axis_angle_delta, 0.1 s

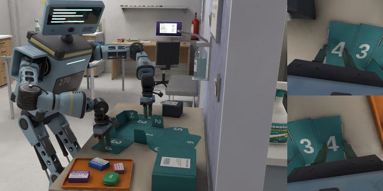R 530 -286 17, 8 8 -99, 10 -99 -7, 48. L 523 220 16, 7 -7 -100, -6 -100 6, 48. Base. Camera 1273 -1457 672, -41 87 -28, 91 43 1

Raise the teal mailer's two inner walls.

right position: -0.1 0.8 0.6; rotation: 0.20 -0.98 -0.01 7.6; gripper: 4.6
left position: -0.2 -0.7 0.7; rotation: -0.22 -0.98 -0.01 7.6; gripper: 4.6
base: 0.0 0.0 0.0
